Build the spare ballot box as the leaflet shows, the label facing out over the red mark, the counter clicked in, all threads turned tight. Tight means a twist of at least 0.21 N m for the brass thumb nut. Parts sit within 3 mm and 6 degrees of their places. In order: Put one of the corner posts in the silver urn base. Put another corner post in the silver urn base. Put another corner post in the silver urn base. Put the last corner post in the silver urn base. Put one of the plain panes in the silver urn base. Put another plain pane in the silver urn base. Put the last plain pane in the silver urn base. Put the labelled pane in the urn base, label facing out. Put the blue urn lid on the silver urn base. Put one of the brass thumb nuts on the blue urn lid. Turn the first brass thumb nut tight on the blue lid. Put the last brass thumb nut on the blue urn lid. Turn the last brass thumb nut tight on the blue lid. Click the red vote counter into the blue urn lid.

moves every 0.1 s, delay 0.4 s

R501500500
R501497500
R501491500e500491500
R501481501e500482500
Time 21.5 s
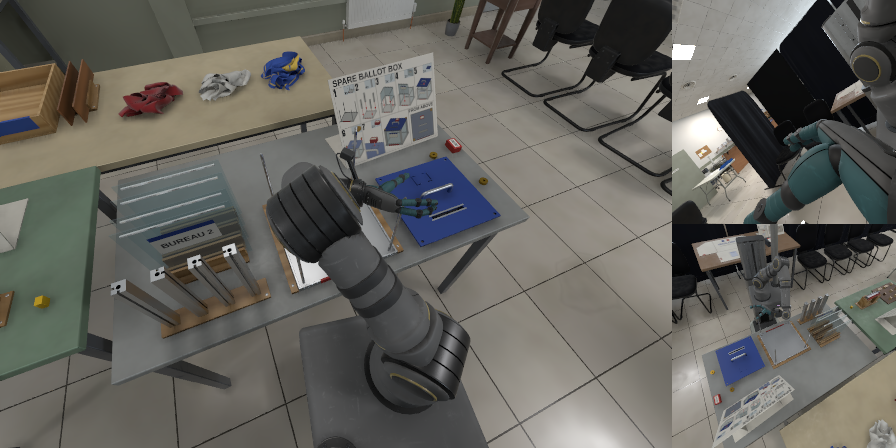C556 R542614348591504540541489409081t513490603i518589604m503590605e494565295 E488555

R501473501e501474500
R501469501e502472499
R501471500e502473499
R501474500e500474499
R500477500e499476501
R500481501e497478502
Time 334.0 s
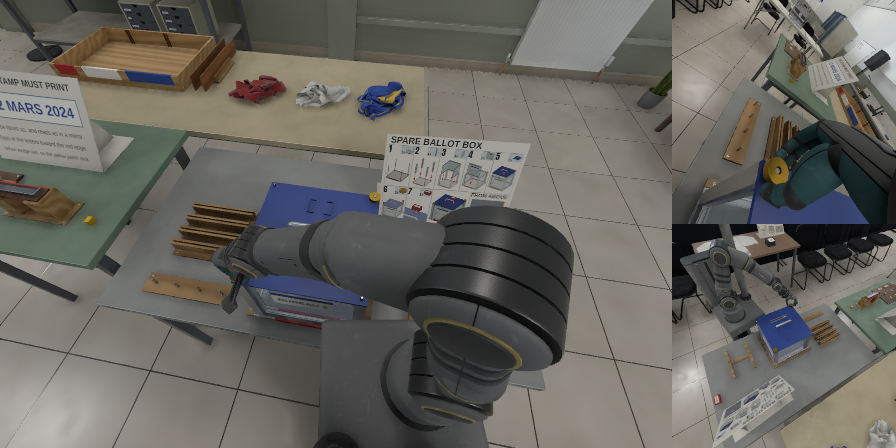C556 R446640309501600500413501550031t513517604i517561606m504561605e526547267 E500556

R500499500500449501500
R501499502500440501500
R501499502499435501500
R502500501499434500500
R502501501500433499500
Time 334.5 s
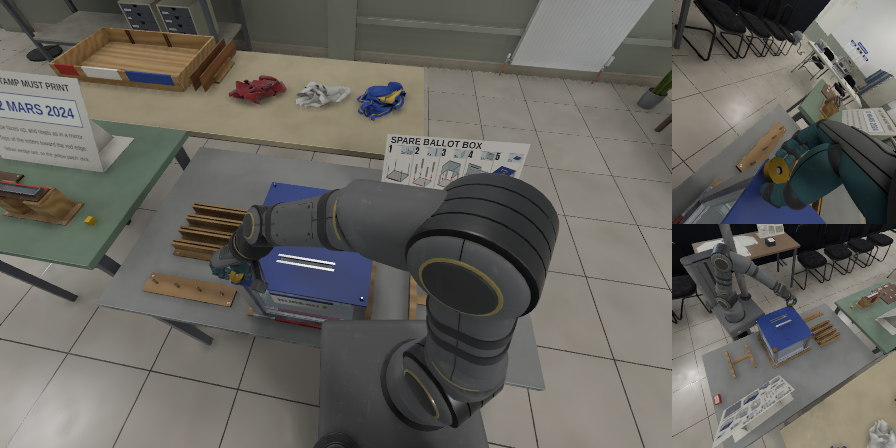C556 R446640309501600500400501505031t513517604i517561606m504561605e527548276 E500556

R502501501500433499500
R502500502500434499500
R502500502500438499500
R501501501501444500500
R501501500501458499500
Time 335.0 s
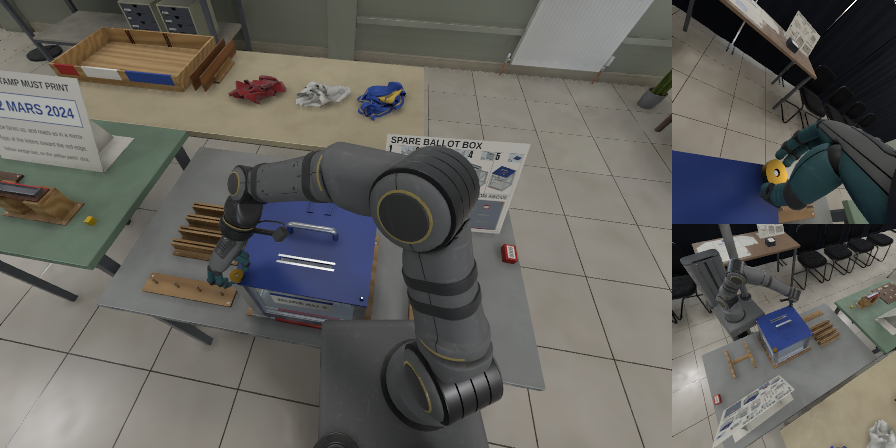C556 R446640308499600500438500421031t513517604i517561606m504561605e520558295 E500556

R501501500501476499500
hold
hold
hold
hold
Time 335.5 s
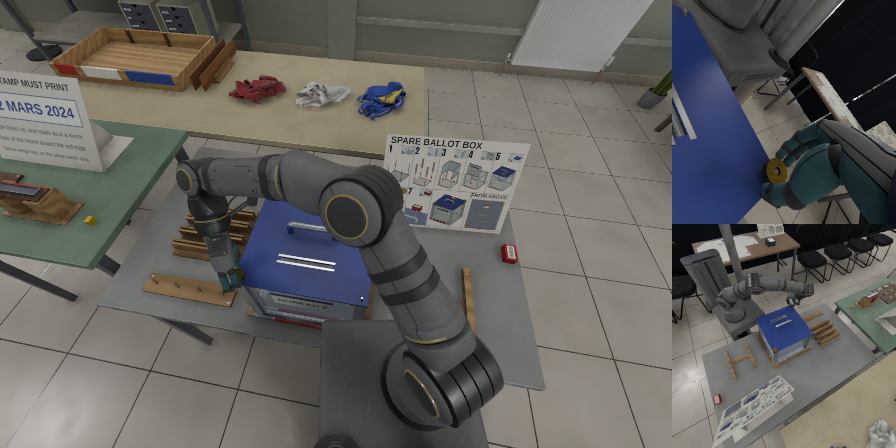C556 R446640309499600499523500403031t513517604i517561606m504561605e507572303 E500556

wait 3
Rt500504500i500494500m500495500
hold
Rt500504500i500494500m500495500
Rt500499500i500499499m500495499
Rt500504499i500495498m500498499
Rt501515496i500488496m500496498
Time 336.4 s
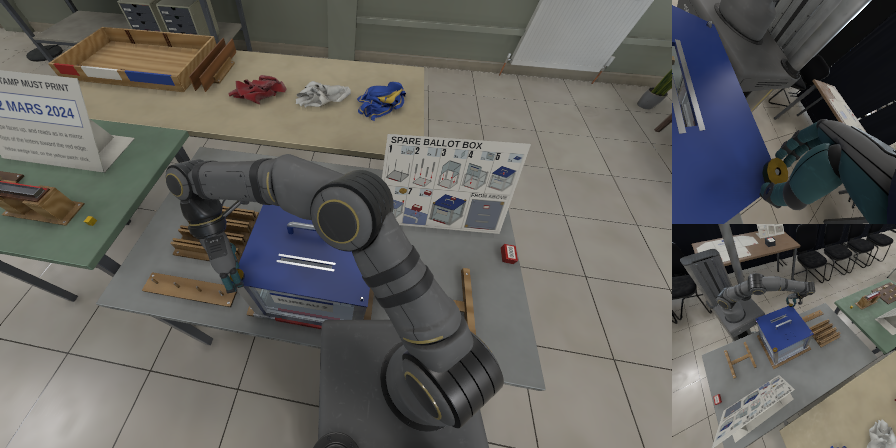C556 R446640309500600500531500405029t513518604i517560606m504560605e505574303 E500556

Rt502520494i499486496m500495498
Rm500494498
R500499500500509500500t501518495
R500499500500524500500i500486496
R500499500500542501500t501520494i500485496m500493498e524477495
R500499500500556501500t501522492i499484494m500492497
R501499500500564501500t502525491i498482494
R500499500500567500500
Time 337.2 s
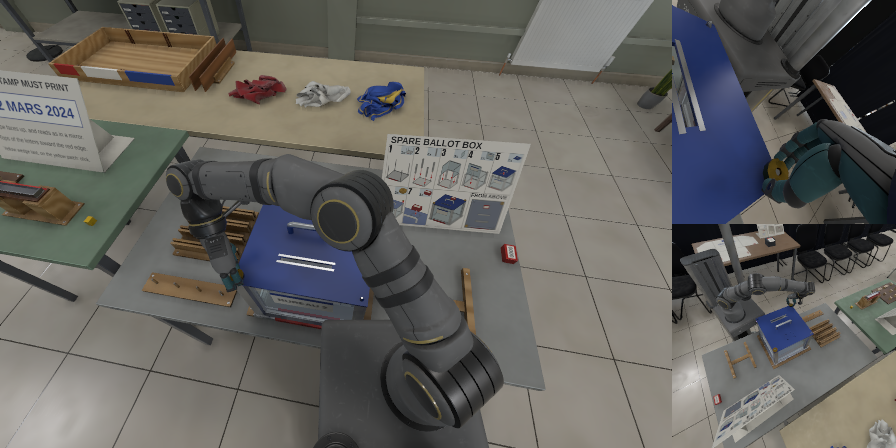C556 R446640309500600500529500404022t513522604i517556605m503556605e505574303 E500556

R500499500500568500500i499483494m501492497
R500499500500568500500
R500500501500568501500
R501500501500568501500
R501500501500560501500
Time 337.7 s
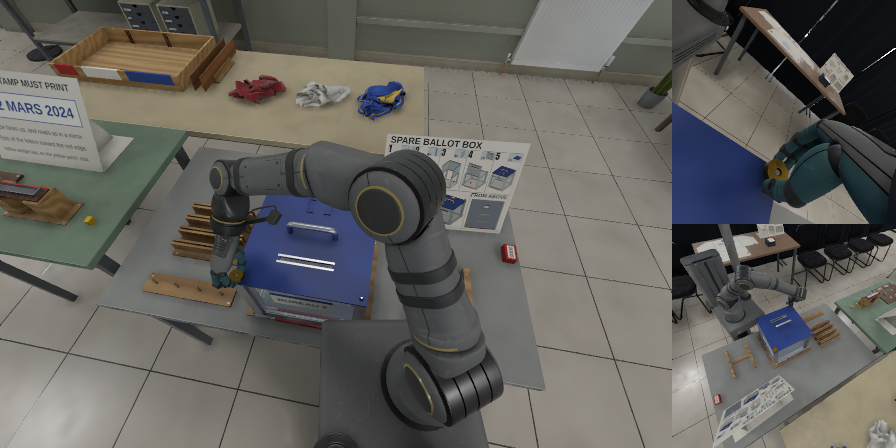C556 R446640308500600500452500413021t513522604i517555605m503555605e518561298 E500556

R501500501501547500500
R501500502501535500500
R502500502500529499500
R502500502500527500500
R502500501500527500500
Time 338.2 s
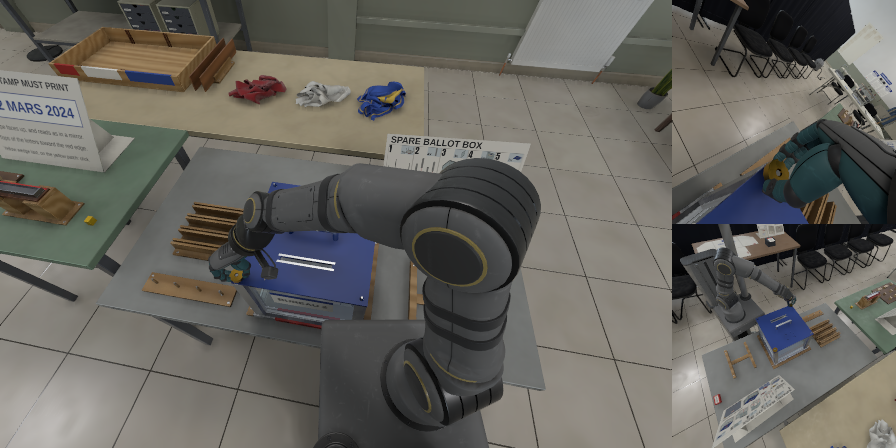C556 R446640309500600500400500496021t512522604i517555605m504556605e527549279 E500556

R502500501501526500500e492499480
R502500501500525499500
R502500501500526499500
R502500502501527499500
R502500502501532499500
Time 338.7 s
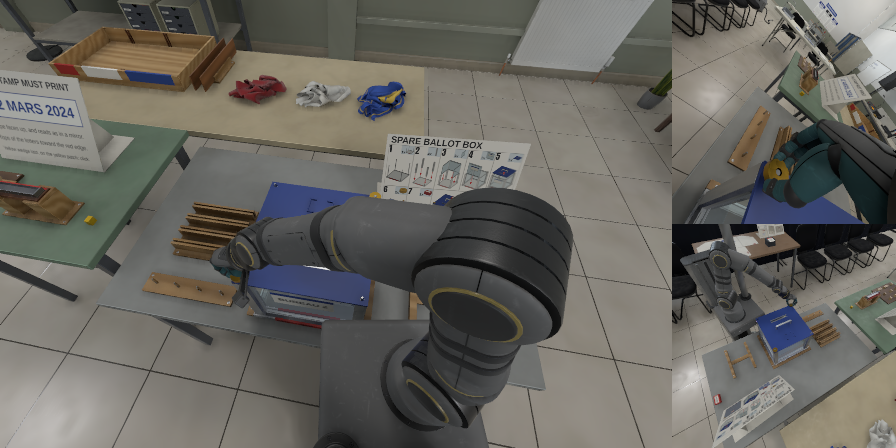C556 R446640309500600499410500543021t512522604i518555605m504556605e527547270 E500556

R502500502501544498500e477505484
R502499502501557498500
R502499502502566498500
R502499502502568499500
R502499501502568499500
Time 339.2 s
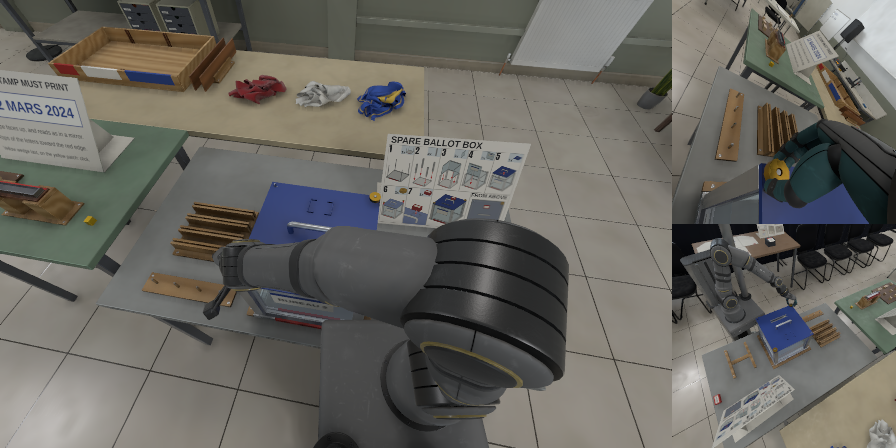C556 R446640308499600498434500575021t512523604i518556605m504557605e524547264 E500556

R502499501501568499500
R502499501500568499500
R502500500499565499500
R502499500499558500500
R502499499500546500500
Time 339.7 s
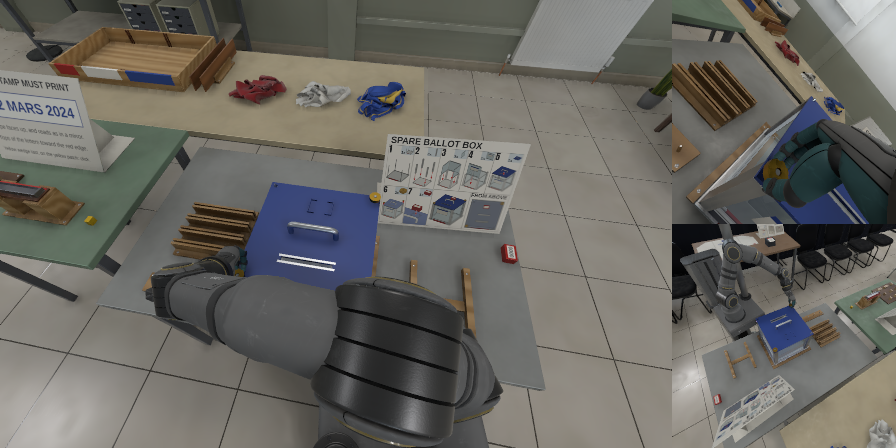C556 R446640309499600500522500598021t513522604i518555605m504556605e507554257 E500556

R502499499500527500500
hold
hold
hold
Rt501515496i500489497m500495498
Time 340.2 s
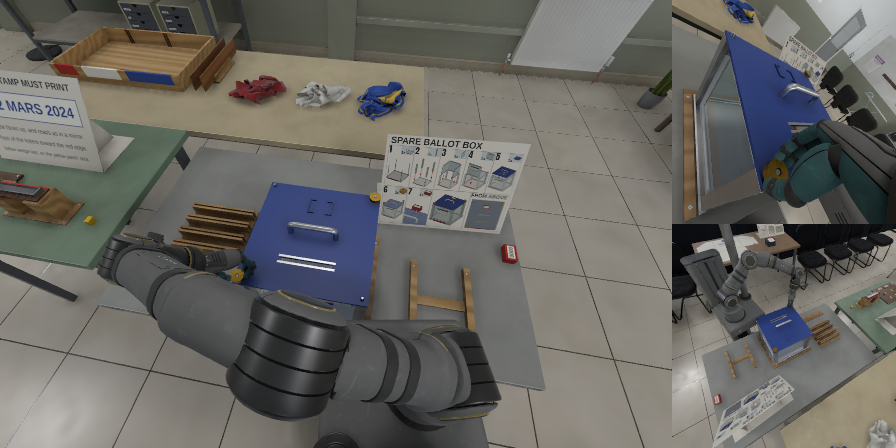C556 R446640309500600500592500540021t513522604i518555605m504556605e489568261 E500556

R502499499500498500500t500503500i500498500m500499500
R501499499500497500500t500499500i500501500m500501500
R501499500500495500500t500499500i499502500m500502500
R501500500500492500500t499499500i499502500m500502500
R501500500500486500500t499498500i499502500m500503500
R501499500500475500500t499497500i500503500m500503500
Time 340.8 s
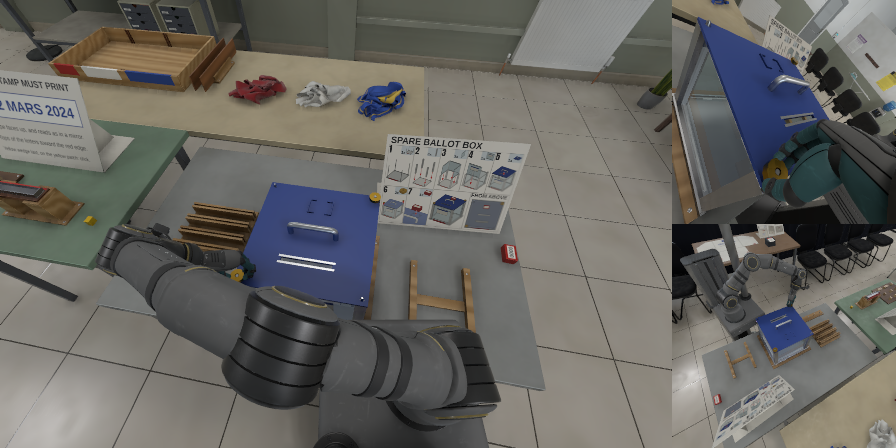C556 R446640309500600500595500530022t514521604i518556606m504556605e488570262 E500556

R501499501500463500500t499497499e518481484
R501499501500450500500t500499500
R501499501500441500500
R501499501500436500500t500501500
R501499500500434500500i500500499
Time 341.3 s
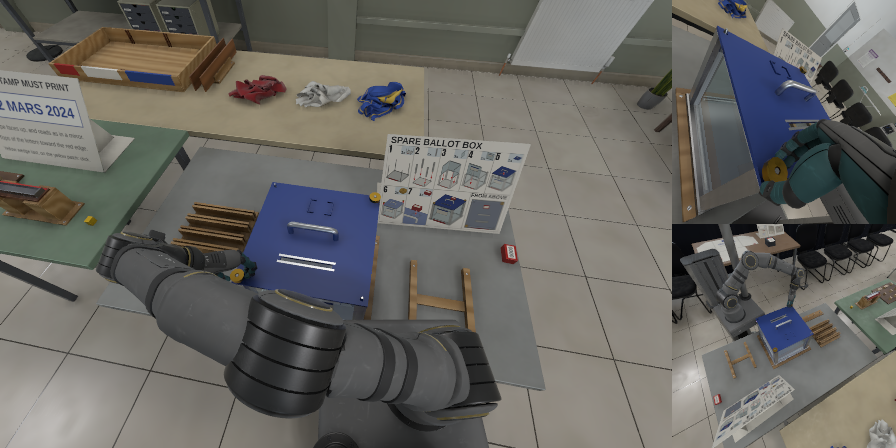C556 R446640309500600500589500545029t514518605i517560606m504560605e490568260 E500556

R501500500500434500500
R501500500500434500500t499500500
R501500500499436500500
R501500499499438500500
R501499500499449501500
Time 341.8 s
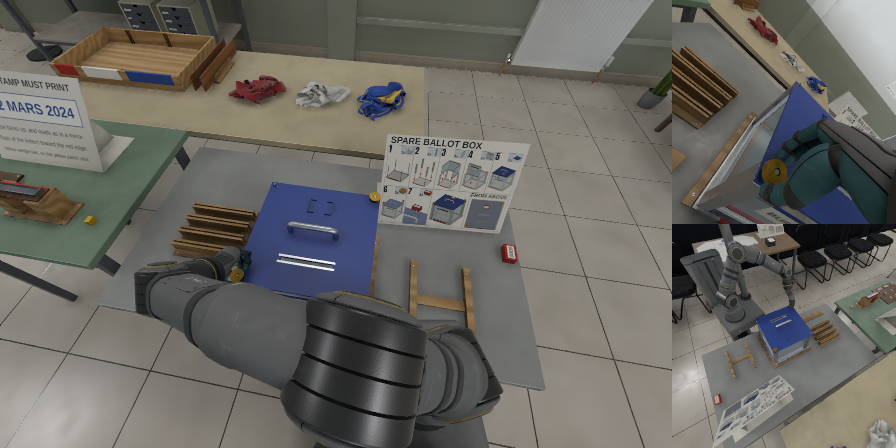C556 R446640309500600500524500597031t513517604i518561606m504561605e505554256 E500556

R502498501500461501500
R501498502500471501500
R501499502500474500500
R501500502500475500500
R501500502500474500500e508501519
